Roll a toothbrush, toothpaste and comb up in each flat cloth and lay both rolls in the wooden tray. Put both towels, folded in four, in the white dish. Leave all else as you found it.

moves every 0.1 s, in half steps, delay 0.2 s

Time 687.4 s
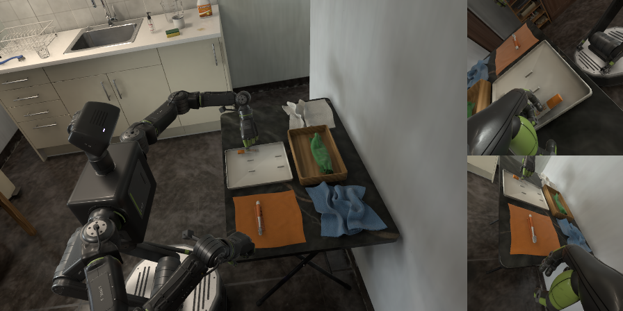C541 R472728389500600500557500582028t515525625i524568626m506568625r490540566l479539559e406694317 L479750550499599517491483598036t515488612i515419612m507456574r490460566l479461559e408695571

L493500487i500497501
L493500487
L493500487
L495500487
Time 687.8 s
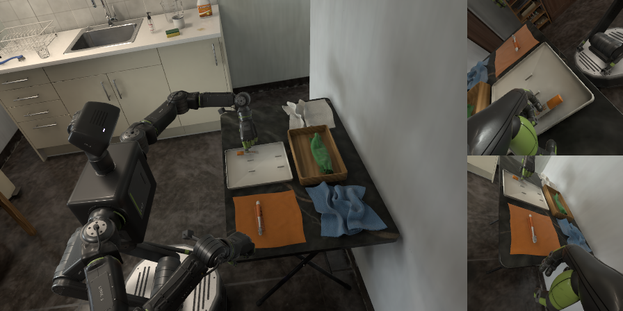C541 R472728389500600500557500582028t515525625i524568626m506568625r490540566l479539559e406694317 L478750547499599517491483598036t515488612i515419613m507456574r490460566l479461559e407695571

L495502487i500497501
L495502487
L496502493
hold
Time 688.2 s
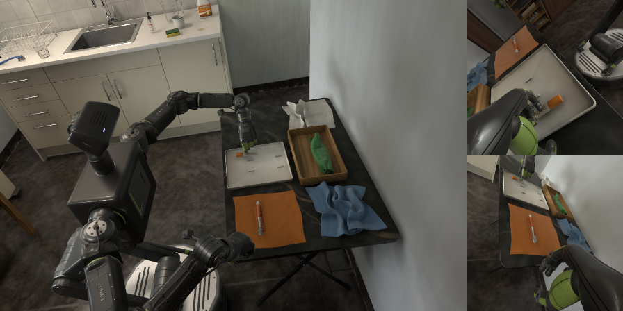C541 R472728389500600500557500582028t515525625i524568626m506568625r490540566l479539559e406694317 L477750545499599517491483598036t515488612i515419613m507456574r490460566l479461559e407695571

hold
L497490497
L497480497i500496501
L498478496i500499500
L497482494t501494494i501507494
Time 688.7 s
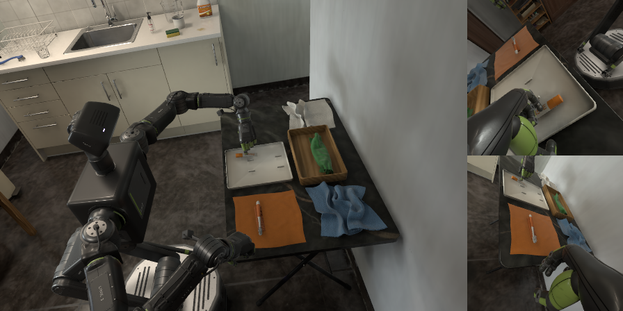C541 R472728389500600500557500582028t515525625i524568626m506568625r490540566l479539559e406694317 L477749544499599517491483598037t515488612i515416613m507456574r490460566l479461559e406695572

L497488494497500500500t500495498i500503500
L496494493492502500500i500505500m500500499r500500499l500500499
L494500489487502499500t501497498i501504497m499500500r500500501l500500501
L492500485489502498500t501494497i501509495
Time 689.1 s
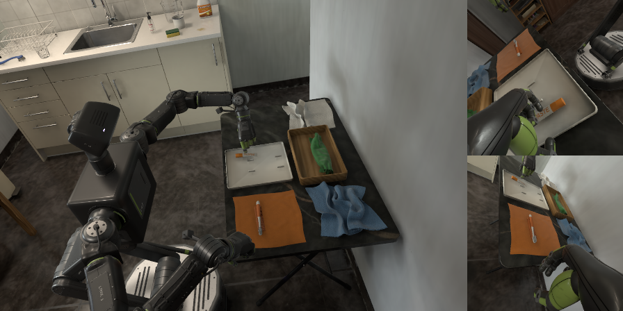C541 R472728389500600500557500582028t515525625i524568626m506568625r490540566l479539559e406694317 L477746543498599515492485598030t516484609i515420611m507456574r490460566l479461559e406694572

L491502480490502499500t500501500i500499500r500499500l501500500
L489502479489502500500t500498499i500500499m500500501r500500499l501500500
L489506476487502499500t500500499i500501499r500500499
L489508476489502498500t500498498i501506497m501500499l500500499
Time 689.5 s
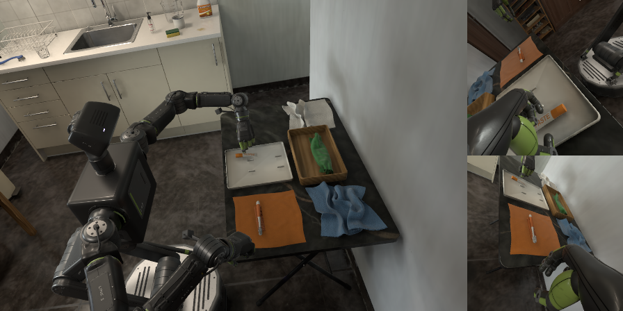C541 R472728389500600500557500582028t515525625i524568626m506568625r490540566l479539559e406694317 L475747539499600507493493600025t516481608i516424610m506456574r490460566l479461560e404695572

L492504485t501498500i501504500m501500500l500501500
L496500493497500500500t500499500i500501500l500501500
Lt500496499i500503499m500500498r500500498l500500499
L499498501t500502500i500501500m499500500r500500501l500499500
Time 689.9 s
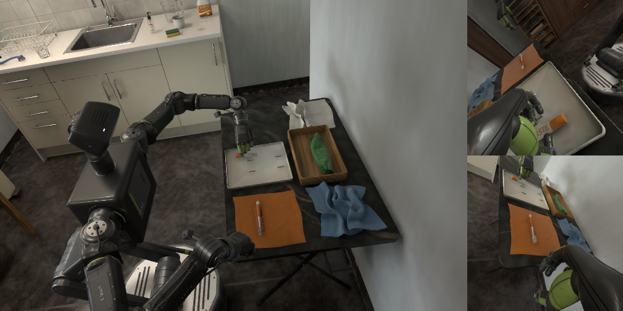C541 R472728389500600500557500582028t515525625i524568626m506568625r490540566l479539559e406694317 L474748535500600500494500600021t516479606i517429608m507456574r490460565l479461559e403696573

L499498501t500499500r500500501
L497504500500502500500i500499501l500500501
L497512500m500500501
L497514500500502500500
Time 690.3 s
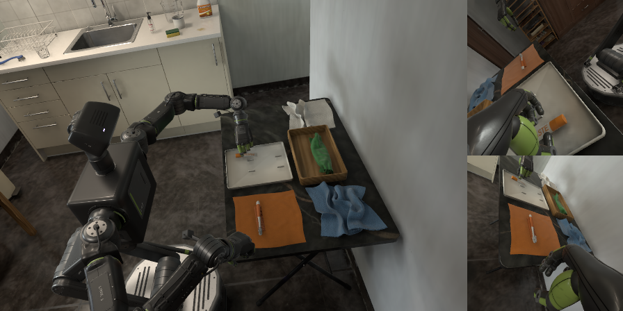C541 R472728389500600500557500582028t515525625i524568626m506568625r490540566l479539559e406694317 L474749535500600500494500600020t516478606i517430608m506457574r490460566l478461559e403696573

L497512500500502500500
L497512500500502500500
L497512500500504500500
L497510500
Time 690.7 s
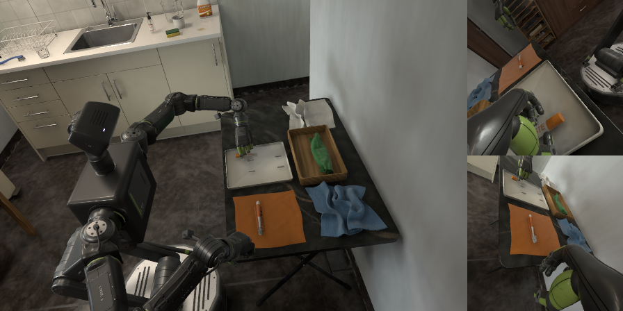C541 R472728389500600500557500582028t515525625i524568626m506568625r490540566l479539559e406694317 L473752536500600500496500600019t516477606i517429608m506457574r490460566l478461560e404697572

L497510500
L499510499
L499508499
L499508499
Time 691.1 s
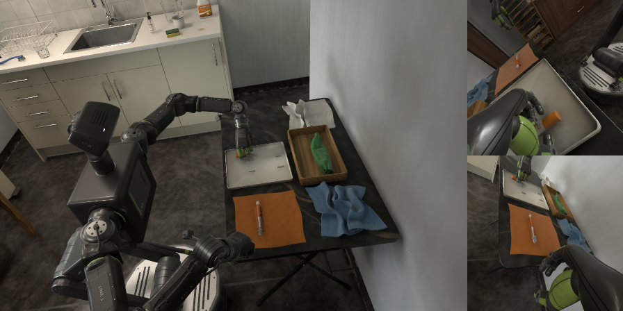C541 R472728389500600500557500582028t515525625i524568626m506568625r490540566l479539559e406694317 L473755536500600500498500600019t516477606i517429608m506457574r490460566l478461560e404698572

L499508501
L497508503500502500500t501500500
hold
L499502501t501501501
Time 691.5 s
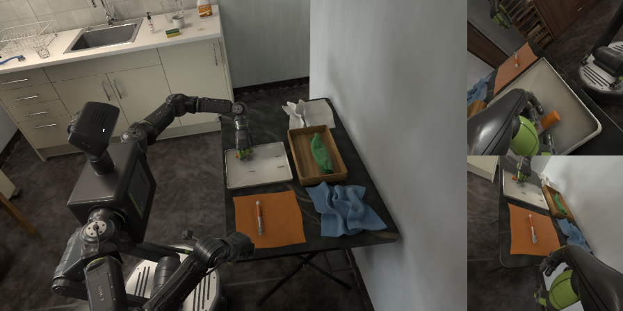C541 R472728389500600500557500582028t515525625i524568626m506568625r490540566l479539559e406694317 L473756535500600500498500600019t516476606i517429608m506457574r490460566l478461560e404699572

hold
Lt500496500i500505500
Lt500495500
hold
Li500504501
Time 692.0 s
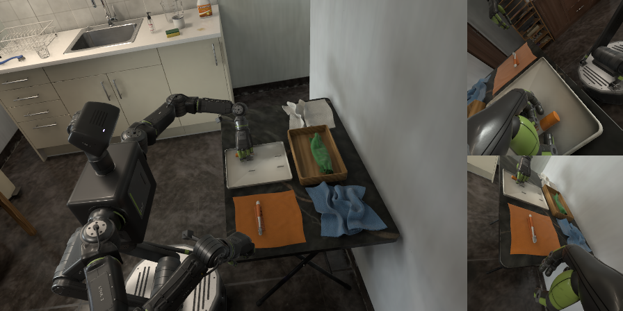C541 R472728389500600500557500582028t515525625i524568626m506568625r490540566l479539559e406694317 L473756535500600500499500600016t517475607i517432607m506457574r490460566l478461560e404699572

Li500504501
Lt500498500i500504501
Lt500497500i500505501
Lt501496500i501505500
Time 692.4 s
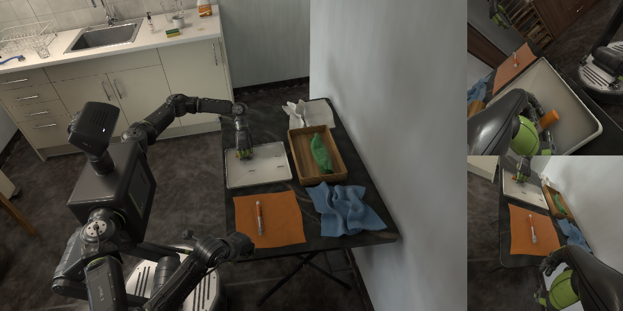C541 R472728389500600500557500582028t515525625i524568626m506568625r490540566l479539559e406694317 L473756535500600500498500600010t517471607i518436608m506457574r490460566l478461560e404699572

Lt500501500i500501500
Lt500498498i500502498m500500499r500500499l501500499
Lt501496497i501504497m500500497r500500497l501500497
Lt501494497i501505497
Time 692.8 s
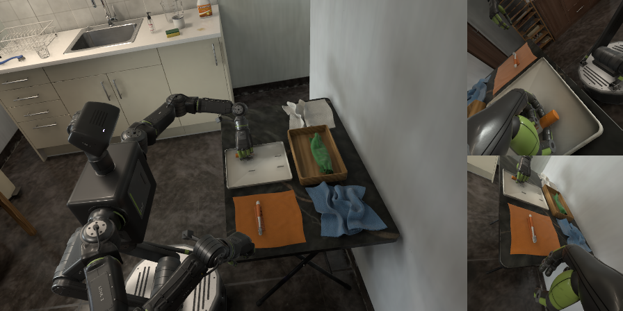C541 R472728389500600500557500582028t515525625i524568626m506568625r490540566l479539559e406694317 L473756535500600500498500600008t517471607i518438608m506457574r490460566l478461560e404699572

Lt501494498i501506498m500500497r500500497
Lm500500497r500500497l501499497
Lm500500497
Lm500500497r500500497
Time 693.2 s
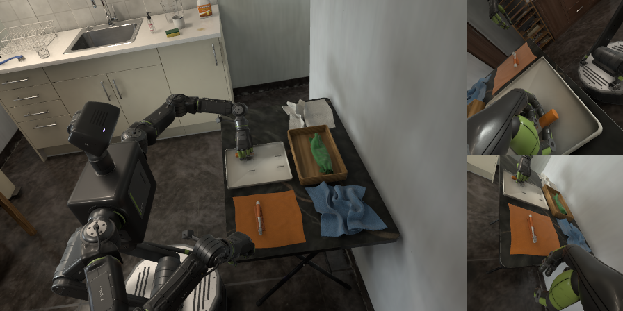C541 R472728389500600500557500582028t515525625i524568626m506568625r490540566l479539559e406694317 L473757536500600500498500600006t518469606i518439606m506457571r490460563l479461557e404699572

Lm500500497r500500497l500500498
hold
Lm500500497r500499497l500500498
hold
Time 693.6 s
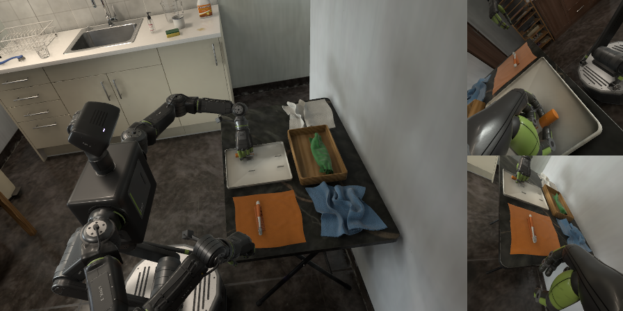C541 R472728389500600500557500582028t515525625i524568626m506568625r490540566l479539559e406694317 L473757536500600500498500600006t518468606i518439607m506457567r490460559l479460554e404699572

hold
Lm500499498r500499499l500499499
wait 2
L499492499m500499499r499499499l500499499
L499484499
L500478500
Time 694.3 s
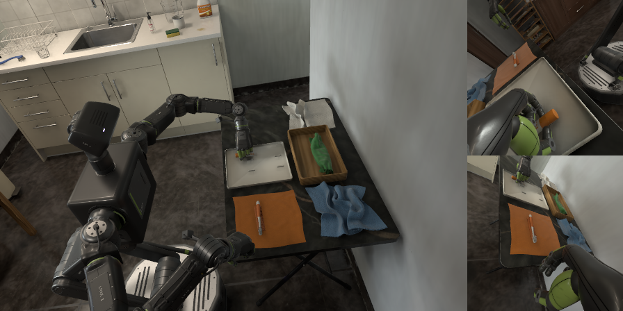C541 R472728389500600500557500582028t515525625i524568626m506568625r490540566l479539559e406694317 L473757536500600500498500600006t518468606i518439607m506456563r490459557l478459551e404699572

L500478500
L499478499
L499478499
L499480499
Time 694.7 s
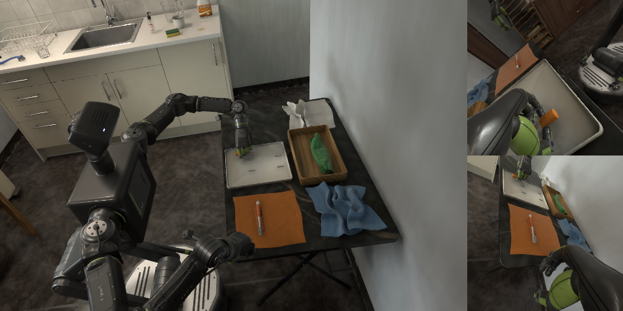C541 R472728389500600500557500582028t515525625i524568626m506568625r490540566l479539559e406694317 L473753536500600500498500600007t518468606i518438607m506455563r490458556l478458551e404698572

L499480499
L500480500
L500480500e503488500
hold
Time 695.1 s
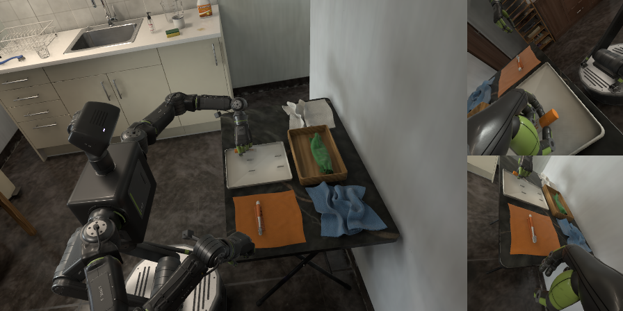C541 R472728389500600500557500582028t515525625i524568626m506568625r490540566l479539559e406694317 L473749536500600500498500600007t518468606i518438607m506455563r490458556l478458551e404697572

L499494499
hold
hold
L501488487500494500500
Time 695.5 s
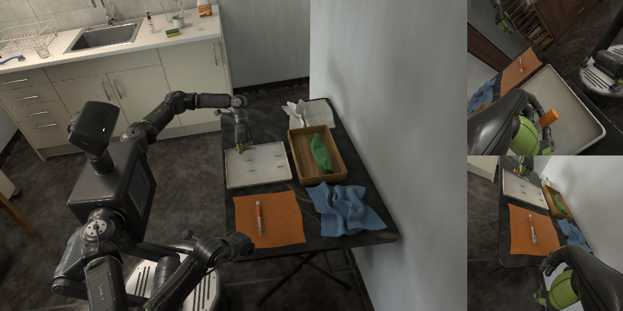C541 R472728389500600500557500582028t515525625i524568626m506568625r490540566l479539559e406693317 L473747536500600500498500600007t518468606i518438607m506455563r490458556l478458551e404696572

L504478476500488500500
L503472470501488499500
L503474470501488499500
L505476469500486500500
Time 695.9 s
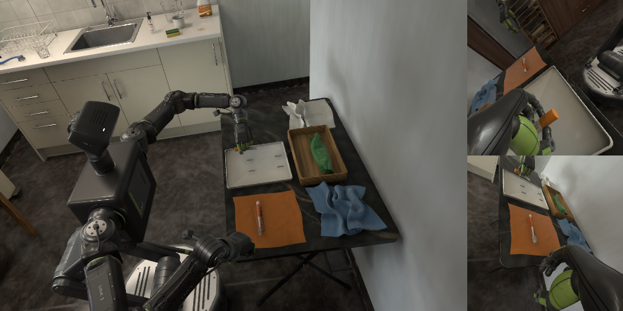C541 R472728389500600500557500582028t515525625i524568626m506568625r490540566l479539559e406693317 L474743531500600500492500600007t518468606i518438607m506455563r490458556l478458551e403695573

L505480466499486499500
L506486464499488499500
L506490464500488500500
L507494460501482501500
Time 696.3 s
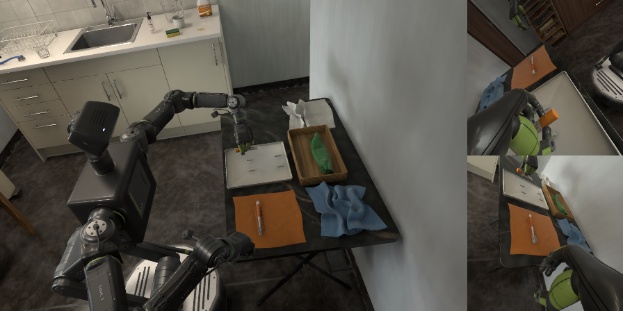C541 R472728389500600500557500582028t515525625i524568626m506568625r490540566l479539559e406693317 L475739524500600500482500598007t518468606i518438607m506455563r490458556l478458551e404694573

L509496459501476501500
L509498456500474503500
L509498456500472503500t499496498r500499500
L509498453501472501500
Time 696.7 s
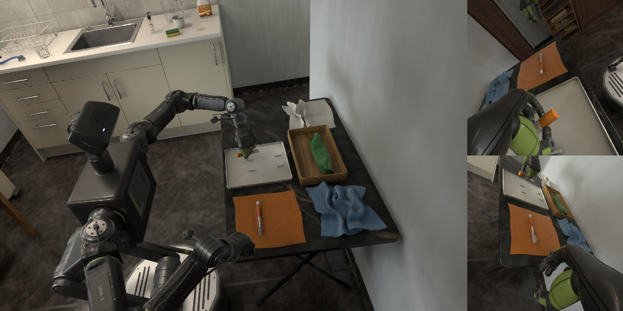C541 R472728389500600500557500582028t515525625i524568626m506568625r490540566l479539559e406693317 L477739515498600501466499594007t518468606i518438607m506455563r490458556l478458551e406694572

L511496450501474501500e524490489
L513496449500474503500
L511498447502474504500
L511498447503472503500
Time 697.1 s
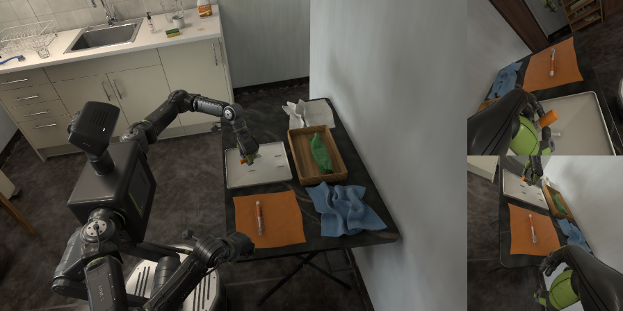C541 R472728389500600500557500582028t515525625i524568626m506568625r490540566l479539559e406694317 L480739505496600501448497585007t517468606i518438607m506455563r490457556l478458551e411693569

L511498447501472501500
L513498446501474501500
L513498446501474501500
L513498446501472501500
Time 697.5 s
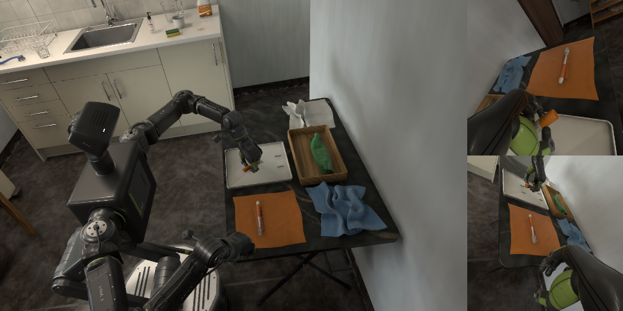C541 R472728389500600500557500582028t515525625i524568626m506568625r490540566l479539559e406694317 L483739493493600501432494573007t517468606i518438607m506455563r490457556l478458551e418692565

L511498447502472504500
L511496447502472504500e543488463
L513496449501472501500e543486461
L511498450501474501500
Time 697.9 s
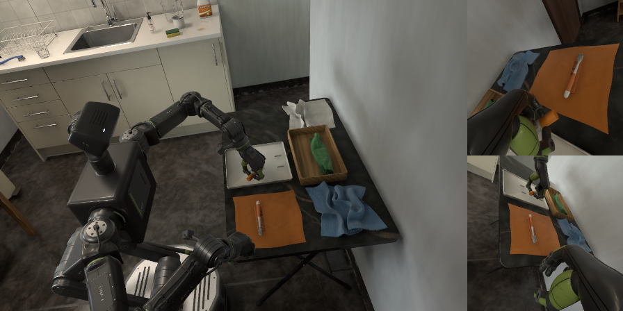C541 R472728389500600500557500582028t515525625i524568626m506568625r490540566l479539559e406693317 L485739481489599501418491557007t517468606i518438607m506455563r490457556l478458551e427690558

L510500452503474503500
L511498450503476503500
L511500450503478503500
L511502447503480503500
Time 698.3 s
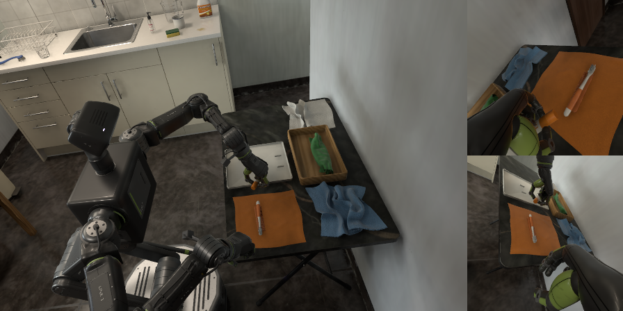C541 R472728389500600500557500582028t515525625i524568626m506568625r490540566l479539559e406693317 L488739470487599500409488540007t517468606i518438607m506455563r490457556l478458551e436689548

L513504446503480503500
L513506446503480503500e536494435
L511508447503480503500e533494433
L510508449503480503500e529498434
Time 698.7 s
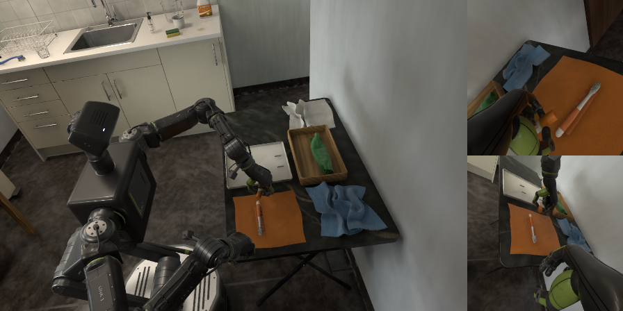C541 R472728389500600500557500582028t515525625i524568626m506568625r490540566l479539559e406693317 L491741458484599501404484525007t517468606i518438607m506455563r490457556l478458551e444688535

L510510452503480503500e525502436
L510510457504478501500e519502441
L506512464503478503500e515502446
L505510472503480503500
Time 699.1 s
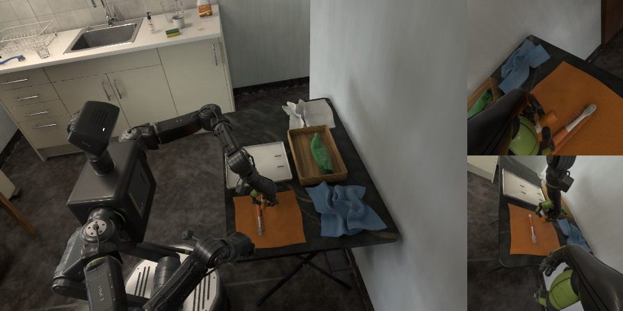C541 R472728389500600500557500582028t515525625i524568626m506568625r490540566l479539559e406693317 L494743447481598501402481509007t517468606i518438607m506455563r490457556l478458551e450688521

L504510479503482503500
L502514486501490501500
L500516492
L500518494
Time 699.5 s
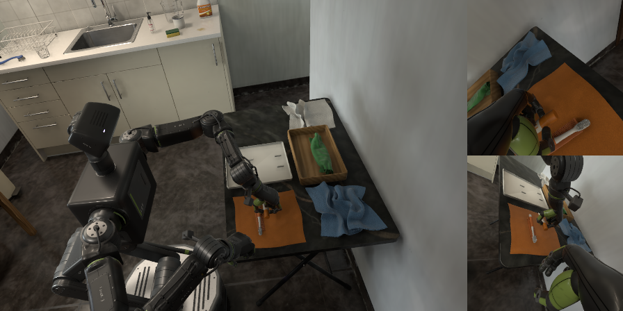C541 R472728389500600500557500582028t515525625i524568626m506568625r490540566l479539559e406694317 L495746441479598500402479496007t517468606i518438607m506455563r490457556l478458551e452689513

L498516496
L499510499
hold
hold
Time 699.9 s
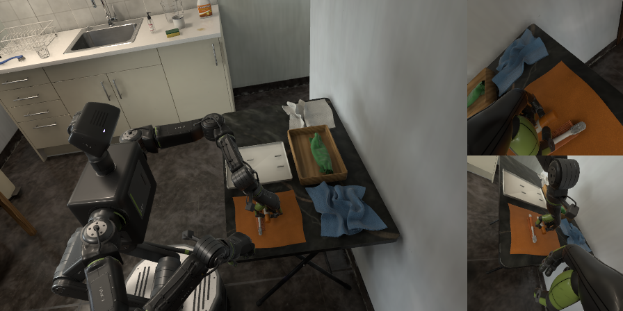C541 R472728389500600500557500582028t515525625i524568626m506568625r490540566l479539559e406694317 L495750440479598500402479496007t517468606i518438607m506455563r490457556l478458551e452691512

hold
hold
hold
L499498504
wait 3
L496502502
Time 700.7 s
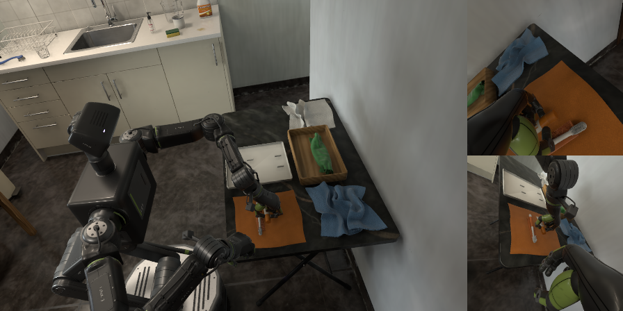C541 R472728389500600500557500582028t515525625i524568626m506568625r490540566l479539559e406694317 L495750441479598500402479496007t517468606i518438607m506455563r490457556l478458551e452691512

L496506502
L497508503
L497508503
L497508503
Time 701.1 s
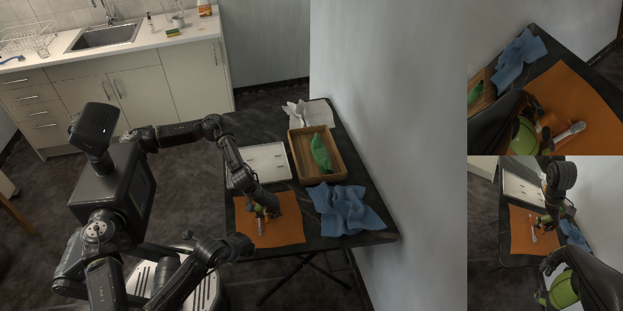C541 R472728389500600500557500582028t515525625i524568626m506568625r490540566l479539559e406694317 L495751441479598500402479496007t517468606i518438607m506455563r490457556l478458551e452692512

L499508501
L499508501
L496506502
L496502502
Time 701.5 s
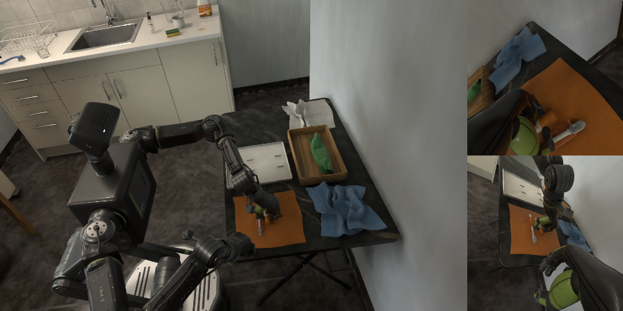C541 R472728389500600500557500582028t515525625i524568626m506568625r490540566l479539559e406694317 L495754441479598500402479496007t517468606i518438607m506455563r490457556l478458551e452693512

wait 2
L499498501t501498499i501503499
Lt499500500i500501500
Lt500502501i500498500
L499498501t499503501i499497500
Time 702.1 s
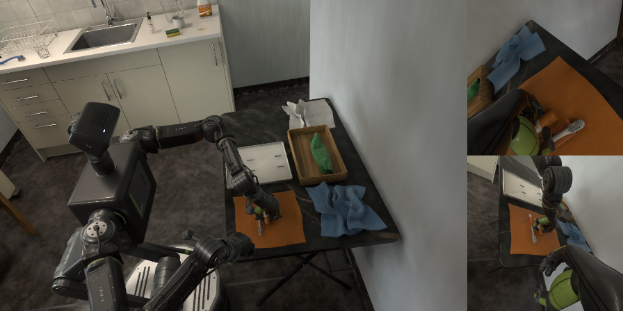C541 R472728389500600500557500582028t515525625i524568626m506568625r490540566l479539559e406694317 L494754441479598500402479496007t517468606i518438607m506455563r490457556l478458551e452694512

hold
Lt500501499
Lm500501505r500502503l500501501
Lm500501506r500502506l501502505
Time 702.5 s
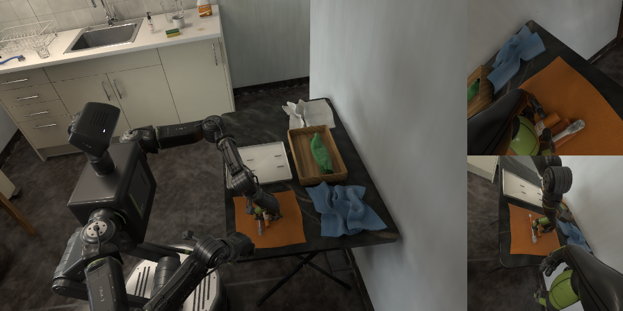C541 R472728389500600500557500582028t515525625i524568626m506568625r490540566l479539559e406694317 L494754441479598500402479496011t516471607i517435608m506455563r490457556l478458551e452694512

Lm500500506r500501504l500502504
Lt501501500m500500506r500500503l501501506
Lt500505501i499495500m500500505r500500502l500501504
Lm500500502l501501504
